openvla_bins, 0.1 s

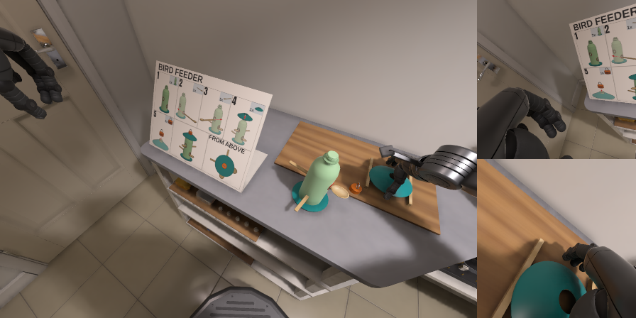R 476 65 584, 3 64 77, 52 -67 53, 96, tips 15 -27 114, 21 120 115, 4 121 117, -12 120 113, -28 113 96. L -318 -92 298, 0 66 75, 23 73 -64, 28, tips 15 -25 125, 23 -68 125, 7 -69 126, -10 -40 66, -21 -39 60. Base. Camera 506, 0 -66 -75

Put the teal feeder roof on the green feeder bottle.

128 128 128 128 128 128 255 128 129 129 128 128 128 128 128 128 128 128 128 128 128 128 128 128 128 128 128 128 76 128 128 128 128 128 128 128 128 128 128 128 128 128 128 128 128 128 128
